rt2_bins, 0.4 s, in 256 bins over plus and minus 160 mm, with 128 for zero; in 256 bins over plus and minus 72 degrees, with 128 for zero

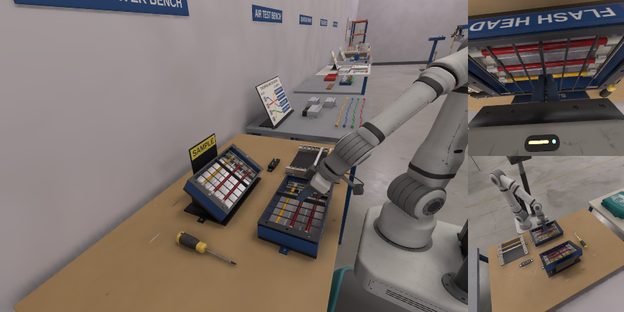R 355 187 77, 53 5 -85, -9 100 0, 4. Base. Camera 186 752 532, 53 -71 -46, -82 -56 -8

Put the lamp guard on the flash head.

0 128 128 123 128 128 128 255 128 128 128
